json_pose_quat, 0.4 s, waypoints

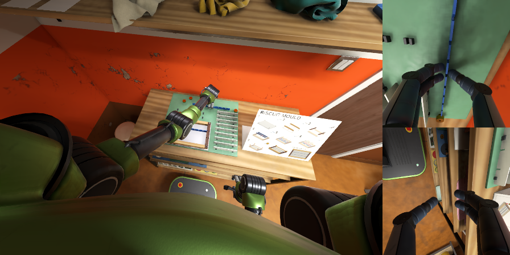R 187 -222 878, 38 0 -93, 93 0 38, 31, tips 0 -25 145, 12 24 147, -12 24 147. L 724 -33 853, 0 -9 -100, 100 0 0, 7, tips 0 13 145, 12 -12 146, -12 -11 146. Base. Camera 95 10 1662, 45 8 -89, 18 -98 0
{"right": {"position": [0.187, -0.222, 0.878], "rotation": [0.136, 0.693, 0.695, 0.136], "gripper": 0.031, "thumb": [0.000, -0.025, 0.145], "index": [0.012, 0.024, 0.147], "middle": [-0.012, 0.024, 0.147]}, "left": {"position": [0.724, -0.033, 0.853], "rotation": [0.032, 0.706, 0.707, -0.029], "gripper": 0.007, "thumb": [0.000, 0.013, 0.145], "index": [0.012, -0.012, 0.146], "middle": [-0.012, -0.011, 0.146]}, "base": [0.000, 0.000, 0.000]}

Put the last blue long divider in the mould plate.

{"right": {"position": [0.188, -0.222, 0.878]}, "left": {"gripper": 0.000, "thumb": [0.000, 0.006, 0.145], "index": [0.012, -0.005, 0.146], "middle": [-0.012, -0.005, 0.146]}}
